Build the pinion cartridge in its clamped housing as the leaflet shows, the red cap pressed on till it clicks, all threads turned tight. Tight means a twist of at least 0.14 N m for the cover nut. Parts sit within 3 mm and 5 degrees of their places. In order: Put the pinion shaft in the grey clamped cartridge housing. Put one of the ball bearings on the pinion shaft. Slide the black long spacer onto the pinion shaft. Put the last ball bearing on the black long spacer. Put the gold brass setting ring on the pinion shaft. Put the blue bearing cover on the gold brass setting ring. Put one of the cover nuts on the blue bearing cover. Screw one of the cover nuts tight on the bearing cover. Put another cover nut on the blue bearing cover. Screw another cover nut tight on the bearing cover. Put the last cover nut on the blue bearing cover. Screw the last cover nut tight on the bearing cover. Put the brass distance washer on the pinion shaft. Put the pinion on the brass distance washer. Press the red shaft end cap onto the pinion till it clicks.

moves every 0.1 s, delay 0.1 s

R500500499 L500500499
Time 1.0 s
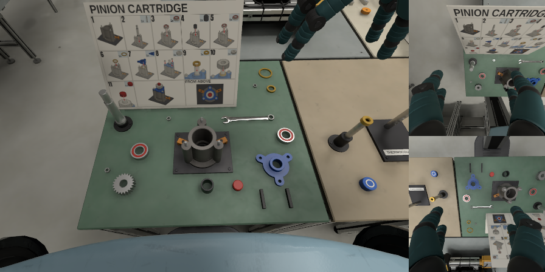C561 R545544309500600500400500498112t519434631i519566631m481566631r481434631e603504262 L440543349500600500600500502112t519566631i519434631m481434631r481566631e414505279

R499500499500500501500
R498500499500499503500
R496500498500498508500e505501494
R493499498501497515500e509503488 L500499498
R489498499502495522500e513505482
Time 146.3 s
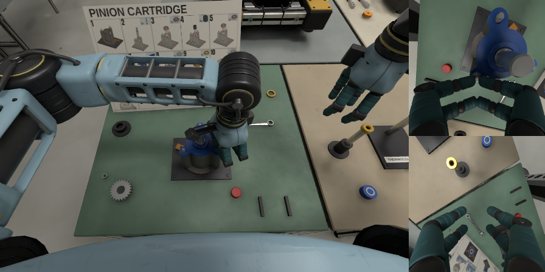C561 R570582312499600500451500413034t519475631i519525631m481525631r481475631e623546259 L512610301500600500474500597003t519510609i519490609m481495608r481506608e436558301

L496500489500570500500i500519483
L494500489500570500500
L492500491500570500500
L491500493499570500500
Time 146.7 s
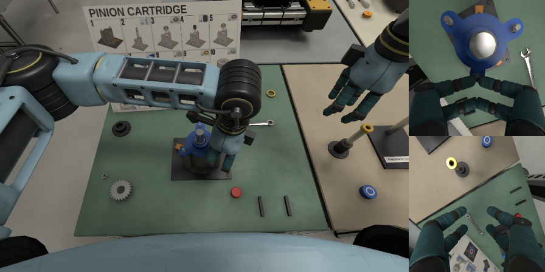C561 R570582312499600500451500413034t519475631i519525631m481525631r481475631e622546259 L512610298499600500541500591003t519509609i519490609m481495606r481505606e435556302

L489500495499571500500
L489500497500567500500
L492500499500549500500
R499500500 L495500500
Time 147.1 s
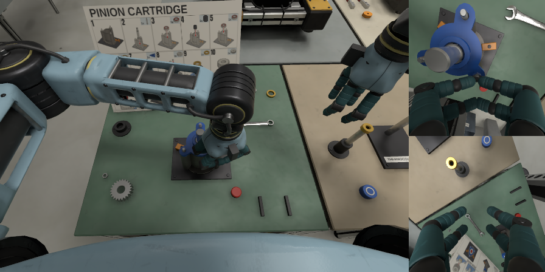C561 R570582312499600500451500413034t519475631i519525631m481525631r481475631e623546259 L509610295500600500597500525003t519509609i519490609m481495606r481505606e433555302

hold
hold
hold
hold
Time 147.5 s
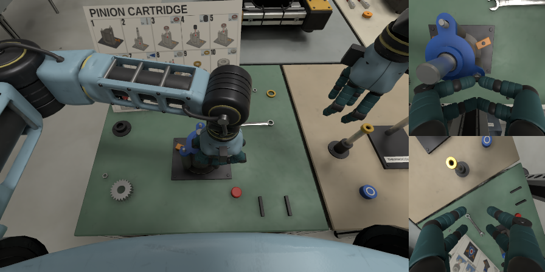C561 R570582312499600500451500413034t519475631i519525631m481525631r481475631e623546259 L507610295499600500600501502003t519509609i519490609m481495606r481505606e432554302

L500500501500497499500t500493495i500511492m500507494r500493494
L501500501500492499500t500499500i500499500m500501500r500501500
L504500502500473499500t500502500i500498500m500498500r500502500
L507500503500452500500t500505500i500495500m500496500r500504500
L509500504500437500500m500496499
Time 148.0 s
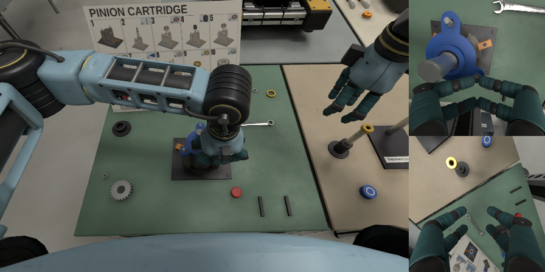C561 R570582312499600500451500413034t519475631i519525631m481525631r481475631e623546259 L508610295500600501598500518005t519510609i519489609m481494607r481507607e432554301

L509500504500430500500t500503500
L507500506500429500500
L506500508500428499500m500497501r500503501
L503500509500428499500m500497502r500503501
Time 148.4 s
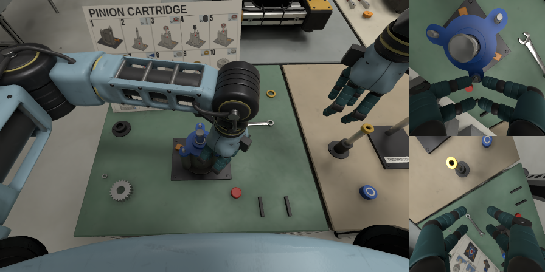C561 R570582312499600500451500413034t519475631i519525631m481525631r481475631e623546259 L511610297500600500557500582012t519514609i519485609m481490606r481510607e435556301

L501499510500428500500i500501500m500497502r500503502
L499499510500428500500m500497502
L498499510500432500500r500502501
L497500506501451500500
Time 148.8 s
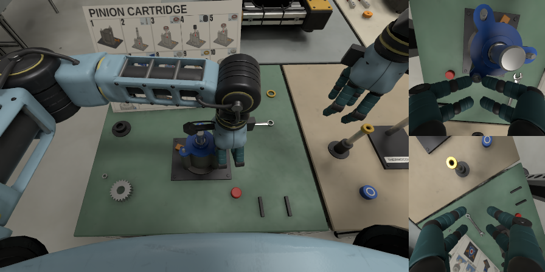C561 R570582312499600500451500413034t519475631i519525631m481525631r481475631e623546259 L512610300500600500489500599012t519514609i519486609m481487608r481513608e436557301

hold
hold
L499499500500498500500
hold
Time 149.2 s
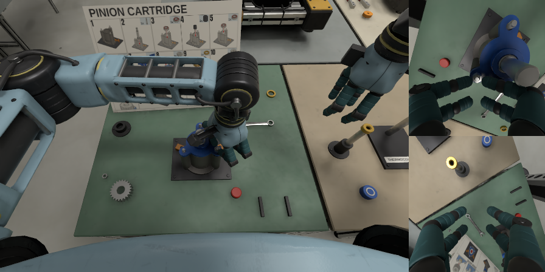C561 R570582312499600500451500413034t519475631i519525631m481525631r481475631e623546259 L511610302500600500448500586012t519514609i519486609m481486609r481514609e435558301

hold
L499500499
Lt500495500i500505500m500505500r500495500
L499500498500502500500
L500500498500504500500t500495500i500505500m500505500
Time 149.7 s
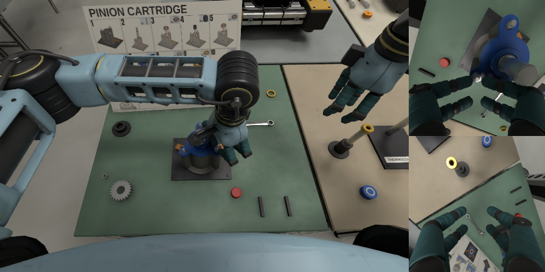C561 R570582312499600500451500413034t519475631i519525631m481525631r481475631e623546259 L511610302500600500448500586010t519513609i519487609m481487609r481513609e435558301

L500499498500505500500t500497500i500500499m500505500r500495500
L500500499500505500500t500501500i500499500m500505500r500495500
L500500498500505500500r500495500
L500500496500516500500t500496497i500508496m500505496r500495496
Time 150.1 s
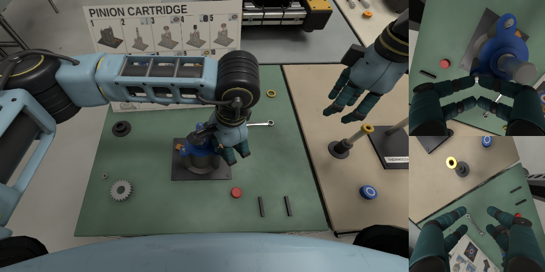C561 R570582312499600500451500413034t519475631i519525631m481525631r481475631e623546259 L512610302500600500453500588004t519509609i519489609m481493609r481507609e435558301

L501500493500536499500t500490493i500515489m500512489r500489489
L500500490500554499500t500489493i500515489m500513488r500488488
L499500489500565500500t500489492i500515488m500512489
L497500488500569500500i500516487m500512489
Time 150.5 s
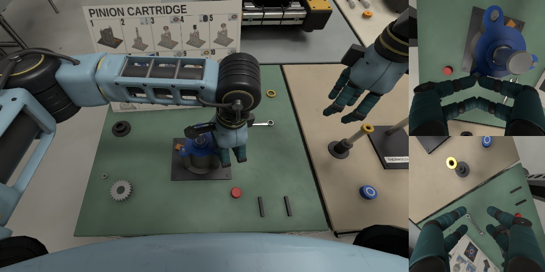C561 R570582312499600500451500413034t519475631i519525631m481525631r481475631e623546259 L512610300500600500483500599003t519509609i519490609m481495608r481505607e435557301

L495501489500570500500t500489491i500517486r500488489
L493500490500570500500i500517485m500513488
L491500492500570500500
L490500494500570500500t500488490i500518484m500514487r500487488
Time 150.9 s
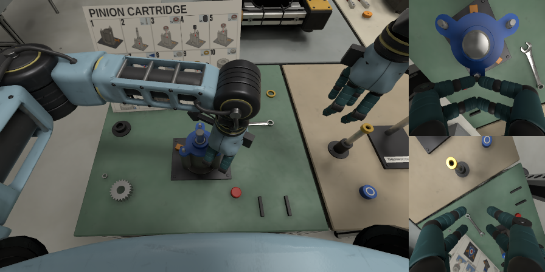C561 R570582312499600500451500413034t519475631i519525631m481525631r481475631e622546259 L511610297500600500550500587003t519509609i519490609m481495607r481505607e435556302

L489500496500571500500
L490500498500559500500i500519483r500486487
L493500500500537500500
L497500501499517500500
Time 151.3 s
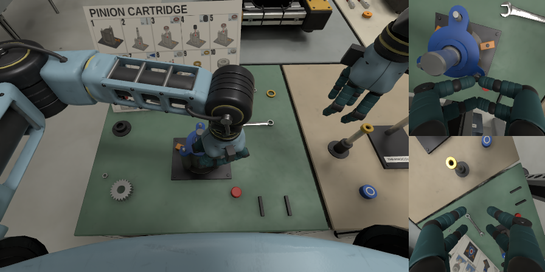C561 R570582312499600500451500413034t519475631i519525631m481525631r481475631e623546259 L508610295500600501599500517003t519509609i519490609m481495607r481505607e432554302

L499500501
hold
hold
L500500501500497500500t500490493i500515488m500511491r500489491
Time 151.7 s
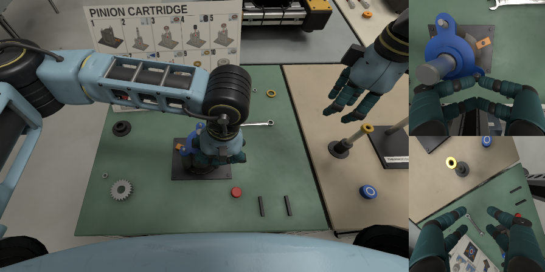C561 R570582312499600500451500413034t519475631i519525631m481525631r481475631e623546259 L508610295500600500600500501003t519509609i519490609m481495607r481505607e432554302

L501500501500491500500t500497498i500506496m500504497r500496497
L504500502500472500500t500501500i500499500m500499500r500501500
L507500503500452500500t500504500i500496500m500497500r500503500
L509501505500437499500t500505500i500495500m500496500r500504500
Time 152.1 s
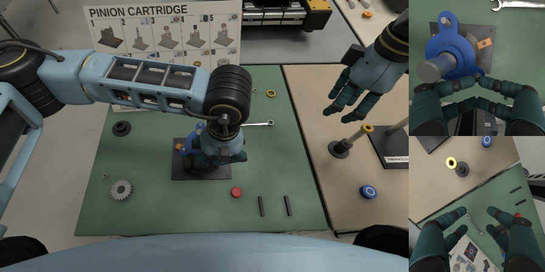C561 R570582312499600500451500413034t519475631i519525631m481525631r481475631e623546259 L508610295500600500600500506003t519509609i519490609m481495608r481506607e432554302

L509500505500430499500
L508500506501428500500i500497500
L506499507501428500500i500498500
L504500509501428500500i500501500m500497500r500503500
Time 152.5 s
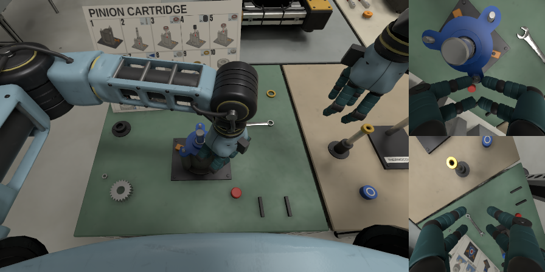C561 R570582312499600500451500413034t519475631i519525631m481525631r481475631e623546259 L511610297500600500565500576013t519514609i519485609m481491608r481510608e435555301

L501500511500428500500i500501500m500496501r500504501
L498500511500428500500
L497499510500432500500
L497499506500451500500
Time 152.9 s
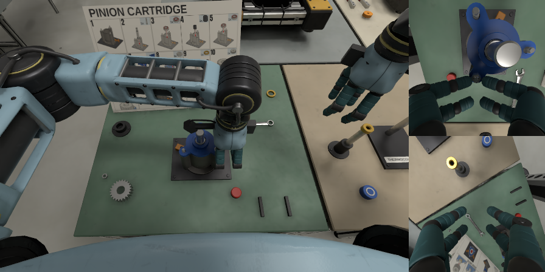C561 R570582312499600500451500413034t519475631i519525631m481525631r481475631e623546259 L512610300500600500489500599012t519514609i519486609m481487609r481513608e436557301

hold
hold
hold
hold
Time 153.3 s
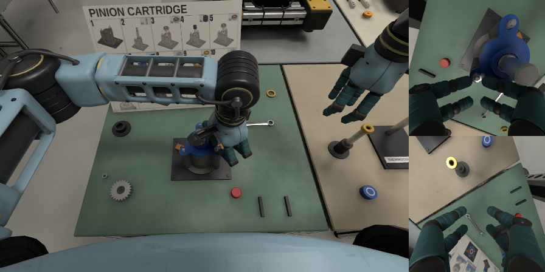C561 R570582312499600500451500413034t519475631i519525631m481525631r481475631e623546259 L511610302500600500449500586012t519514609i519486609m481487609r481513608e435558301

L499500499501500500500
hold
hold
hold
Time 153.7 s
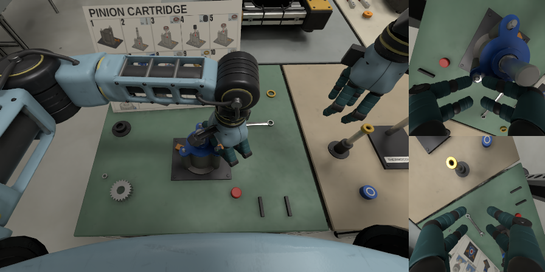C561 R570582312499600500451500413034t519475631i519525631m481525631r481475631e623546259 L511610302499600500448499586012t519514609i519486609m481487609r481513609e435558301

L499499499500502499500t500495500i500505500m500505500r500496500
L499499499500503499500
L499499499500504500500t500495500i500505500m500505500r500496500
L500500498500504500500t500495500i500505500m500505500r500496500
L500500498500505500500t500501500i500499500m500505500r500496501
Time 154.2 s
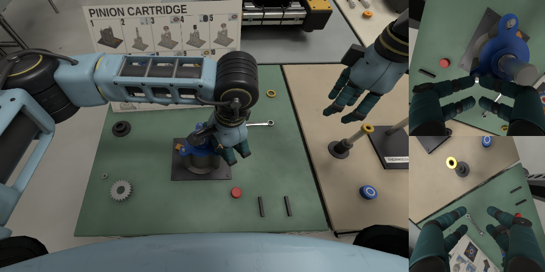C561 R570582312499600500451500413034t519475631i519525631m481525631r481475631e623546259 L511610302500600500451500587004t519510609i519490609m481491609r481510609e435558301

L500501498500508500500i500500499r500496500
L500501495500526500500t500497498i500504497m500502498r500498498
L501500492500546500500t500492495i500511492m500509492r500491492
L500500489500561500500t500488491i500517486m500514486r500486486
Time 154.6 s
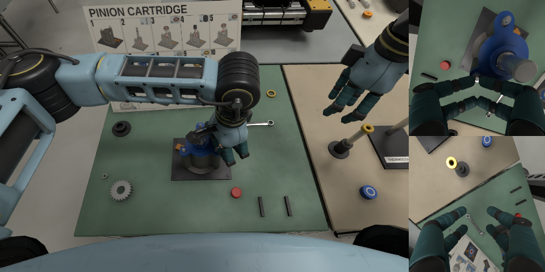C561 R570582312499600500451500413034t519475631i519525631m481525631r481475631e623546259 L512610301500600500461500592004t519510609i519490609m481494609r481507609e435557301

L498500488500568500500t500487489i500519483m500516485r500485485
L496500488500570500500m500514486r500486487
L494500489500570500500
L492500491500570500500i500519483m500514487
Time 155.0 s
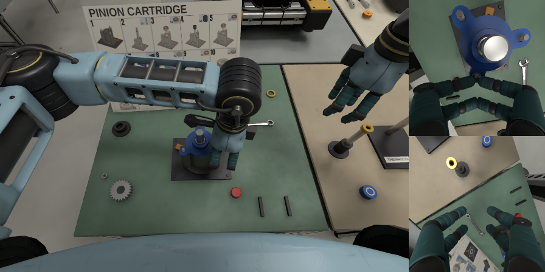C561 R570582312499600500451500413034t519475631i519525631m481525631r481475631e622546259 L512610298500600500532500595003t519509609i519490609m481496607r481506607e435556302

L491500492500570500500
L489500494499570500500
L489500496499567500500
L491500498499548500500
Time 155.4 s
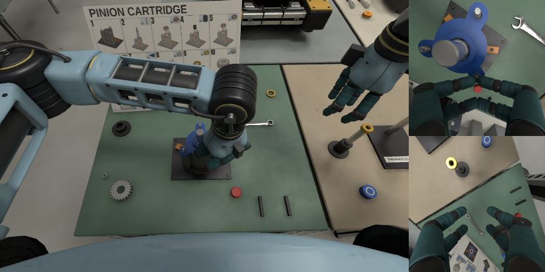C561 R570582312499600500451500413034t519475631i519525631m481525631r481475631e623546259 L509610295500600501590500543003t519509609i519490609m481496607r481506607e433554302

L495500500500527500500
hold
hold
hold
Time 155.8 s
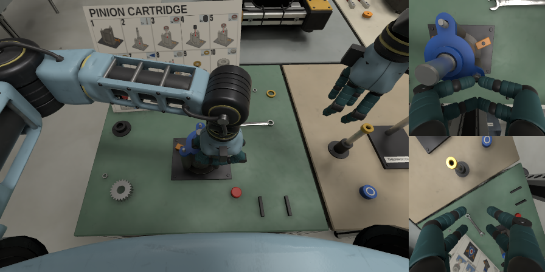C561 R570582312499600500451500413034t519475631i519525631m481525631r481475631e623546259 L507610295500600500600500502003t519509609i519490609m481496607r481506607e432554302

hold
L500500500500497500500t500493495i500511492m500508494r500492494
L501500501500491500500t500501500i500501500m500499500r500499500
L504500502500472500500t500502500i500498500m500498500r500502500
L507500503500452499500t500505500i500495500m500496500r500504500
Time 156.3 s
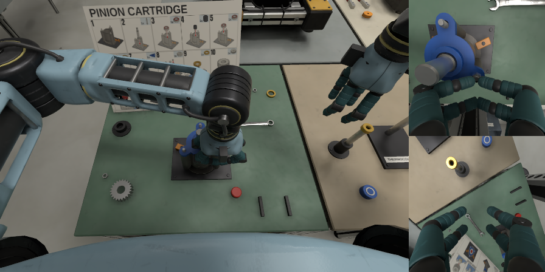C561 R570582312499600500451500413034t519475631i519525631m481525631r481475631e623546259 L508610295500600500600500502003t519509609i519490609m481496607r481506607e432554302

L509500504500437499500t500504500i500495500m500497499r500504499
L509500504500430499500
L507500506500428500500
L505500508500428500500i500501500m500496501r500502501e507508500
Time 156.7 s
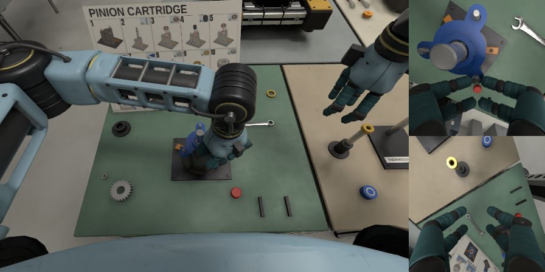C561 R570582312499600500451500413034t519475631i519525631m481525631r481475631e623546259 L510610296500600500580500561012t519513609i519485609m481491607r481510607e434555301

L503499509500428500500i500501500m500496501r500503501e505510499
L501499510500428500500m500496501r500503502e503509499
L499499510501428500500m500497501e500507499
L497500509501432500500e499505499
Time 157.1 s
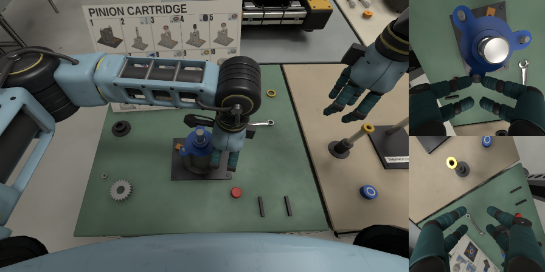C561 R570582312499600500451500413034t519475631i519525631m481525631r481475631e623546259 L512610299500600500509500600012t519514609i519486609m481488608r481513608e435557301

L497500507501451500500m500499501e498502500
hold
hold
hold
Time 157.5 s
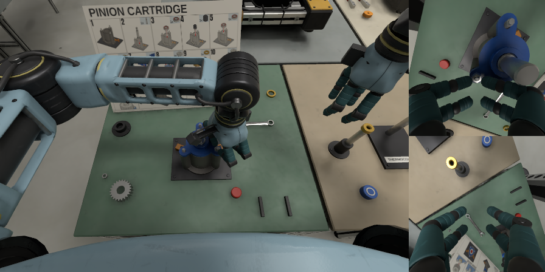C561 R570582312499600500451500413034t519475631i519525631m481525631r481475631e623546259 L511610302500600500450499587012t519514609i519486609m481486609r481514609e435558301

hold
L499499499500500500500
L499499499500501500500t500495500i500505500m500505500r500495500
L500500498500502500500
L500500498500504500500t500495500i500505500m500505500
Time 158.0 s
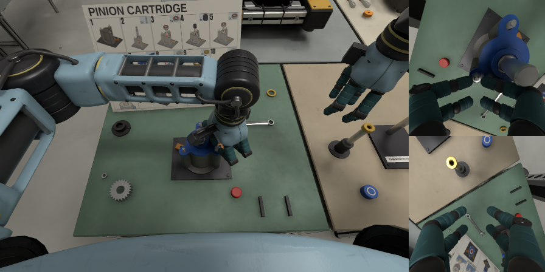C561 R570581312499600500451500413034t519475631i519525631m481525631r481475631e623545259 L511609302500600500448499586010t519513609i519487609m481487609r481513609e435558301

L500500498500504500500t500495500i500501500m500505500r500495500
L499500498500505499500t500500501i500499500m500505500r500495500
L500501498500505499500t500499499i500501499m500501499r500499500
L500501496500516500500t500495496i500508494m500506495r500495495
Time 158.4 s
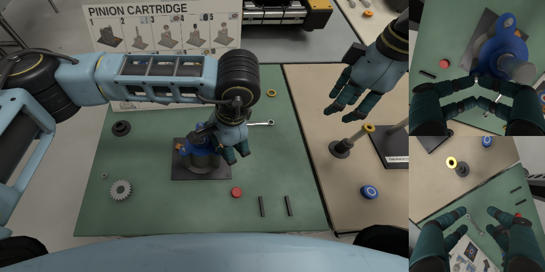C561 R570582312499600500451500413034t519475631i519525631m481525631r481475631e623545259 L512609302500600500453500588004t519509610i519489609m481493609r481507609e435557301

L501501493500536500500t500491493i500515489m500512489r500489489
L501500490500555500500t500488490i500519484m500516485r500485485
L500500488500565500500r500486487
L497500488500569500500
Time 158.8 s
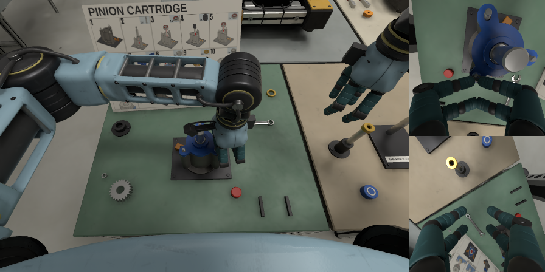C561 R570581312499600500451500413034t519475631i519525631m481525631r481475631e622545259 L512609300500600500492500600003t519509609i519490609m481495607r481505606e436557301

L495500488500570500500
L493500490500570500500
L491500491500570500500
L490500493500570500500
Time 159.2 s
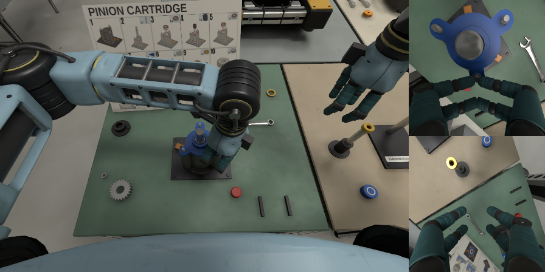C561 R570581312499600500451500413034t519475631i519525631m481525631r481475631e622545259 L511609296500600500566500575003t519509609i519490609m481495607r481505606e435555302

L488500495499571500500
L490500497499559500500
L493500499500537500500
hold
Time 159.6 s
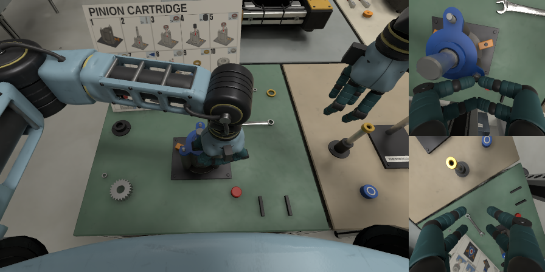C561 R570581312499600500451500413034t519475631i519525631m481525631r481475631e623545259 L508609295500600500599500516003t519509609i519490609m481495607r481505606e432554302

L498500501500505500500
L499500501
hold
hold
L500500501500497500500t500490492i500515488m500511491r500489491
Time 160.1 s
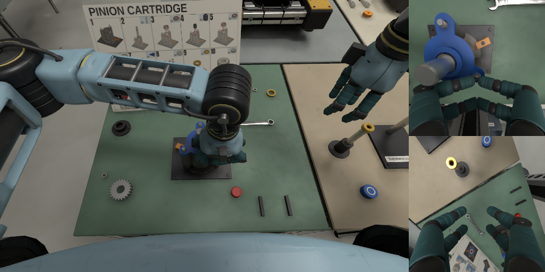C561 R570581312499600500451500413034t519475631i519525631m481525631r481475631e623546259 L507609295500600500600500501003t519509609i519490609m481495607r481505606e431554302

L501500501500491500500t500497497i500506496m500504497r500496497
L504500502500472500500t500501500i500499500m500499500r500501500
L507500503500452499500t500504500i500496500m500497500r500503500
L509500505500436499500t500505500i500495500m500496499r500504499
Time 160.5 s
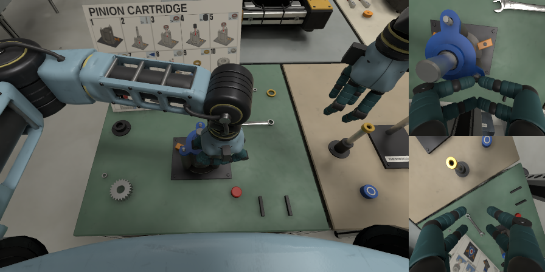C561 R570581312499600500451500413034t519475631i519525631m481525631r481475631e623545259 L508610295499600500598501517004t519509609i519489609m481494608r481507607e432554302

L509500505500430499500m500497499r500503499
L507500506500428500500i500497500
L505500507500428500500i500499500m500496501r500503501
L503500509500428500500i500501500r500503502
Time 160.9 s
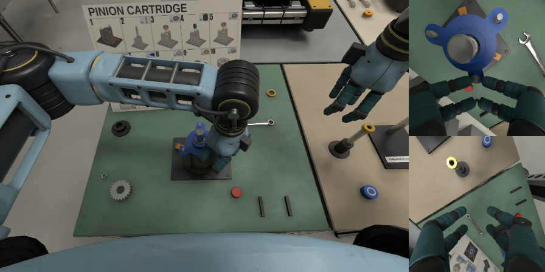C561 R570581312499600500451500413034t519475631i519525631m481525631r481475631e623545259 L511610297500600500557500582013t519514609i519485609m481491607r481510606e435555301

L501499510500428500500m500496502r500503502
L499499511501428500500
L498499510501432500500r500502501
L497500506501451500500
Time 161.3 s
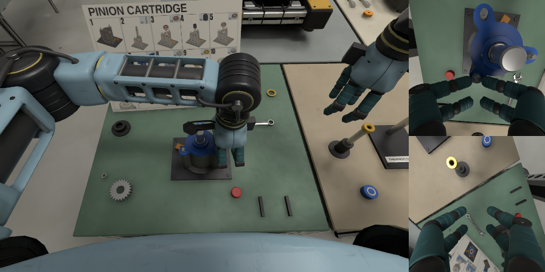C561 R570581312499600500451500413034t519475631i519525631m481525631r481475631e623545259 L512610301500600500479500598012t519514609i519486609m481487608r481513608e435557301

L498500503
hold
hold
hold
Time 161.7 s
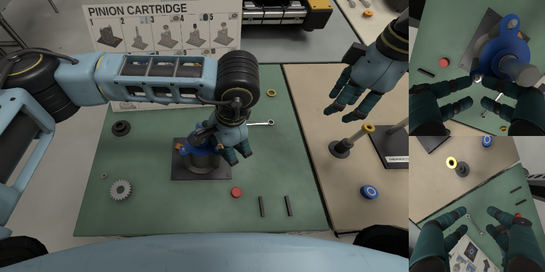C561 R570581312499600500451500413034t519475631i519525631m481525631r481475631e623545259 L511610302500600500448499586012t519514609i519486609m481486609r481514609e435557301

hold
L499499499500502500500t500495500i500505500m500505500r500496500
L499499498500503500500
L499499498500504500500t500495500i500505500r500496500
L499500498500504500500t500495500i500505500m500505500r500496500
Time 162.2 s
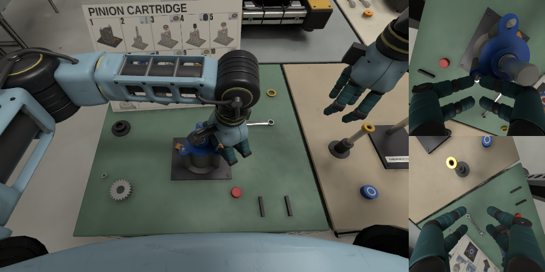C561 R570581312499600500451500413034t519475631i519525631m481525631r481475631e623545259 L511610302500600500450499587004t519510609i519490609m481490609r481511609e435557301

L499500498500505500500t500500501i500499500m500505500r500496500
L500501498500508500500t500500499r500496500
L500501495500526499500t500499499i500502499m500499500r500499500
L501501491500546499500t500494496i500509494m500506495r500494495
